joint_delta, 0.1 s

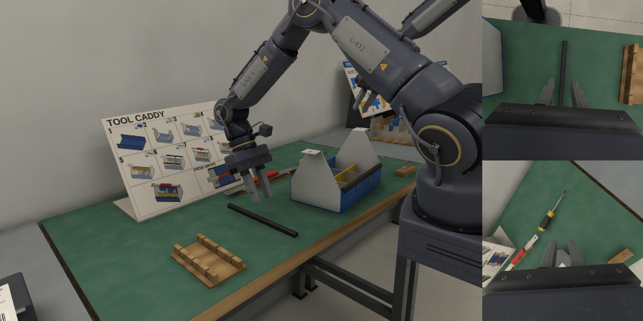R joints -51 17 -52 118 -19 23 -123, 480 -220 1070, 50 -2 -87, -59 -74 -32, 22. L joints -13 53 -34 83 3 71 -11, 450 271 923, -42 -1 -91, -1 100 0, 30. Torso joints 576. Base. Camera -103 781 1253, 74 -60 -30, -65 -76 -6

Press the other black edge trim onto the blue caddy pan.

R501500501500501499500500 L525544511454509498499492 B500500500
